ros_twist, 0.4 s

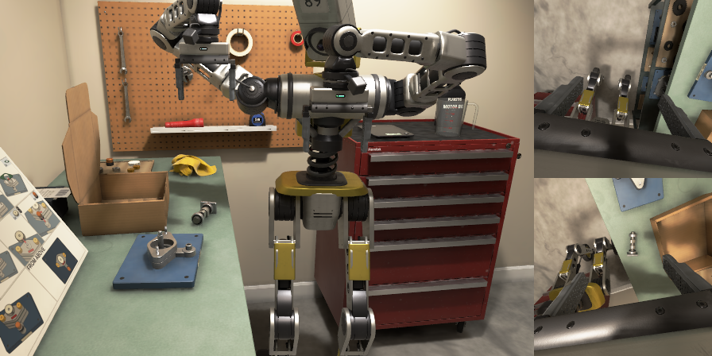R 236 -327 349, 0 0 -100, 0 -100 0, 110. L 402 -40 267, 0 0 -100, 0 -100 0, 110. Base. Camera 1253 -189 472, -95 1 -31, 1 100 1

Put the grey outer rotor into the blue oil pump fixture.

right_twist: {linear: {x: 0.000, y: 0.000, z: 0.000}, angular: {x: 0.00, y: 0.00, z: 0.00}}
right_gripper: {position: 0.110}
left_twist: {linear: {x: 0.000, y: -0.001, z: 0.000}, angular: {x: 0.00, y: 0.00, z: 0.00}}
left_gripper: {position: 0.110}
cmd_vel: {linear: {x: 0.001, y: 0.000}, angular: {z: -0.558}}
